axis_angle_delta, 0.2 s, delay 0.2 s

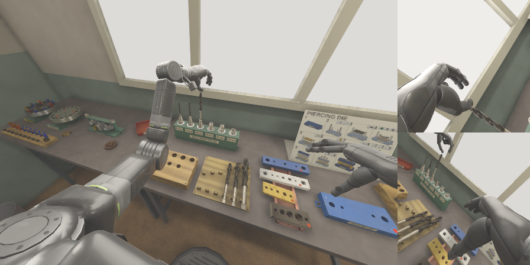R 387 -209 314, 24 29 -93, 81 46 36, 96, tips 15 -12 123, 21 106 124, 4 106 125, -13 107 122, -28 104 102. L 679 236 372, 57 -8 -81, -70 47 -54, 30, tips 15 -25 124, 24 -69 126, 6 -69 126, -10 -40 66, -22 -39 59. Base. Head 21 41. Camera 72 30 625, 70 28 -66, 36 -93 0

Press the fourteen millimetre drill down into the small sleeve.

right position: 0.0 0.0 0.0
left position: 2.7 -1.1 0.0; rotation: -0.72 0.59 0.36 12.9; thumb: 0.0 0.0 0.0; index: 0.0 0.0 0.0; middle: 0.0 0.0 0.0; ring: 0.0 0.0 0.0; little: 0.0 0.0 0.0
base: 0.0 0.0 0.0
head: 0.1 0.0
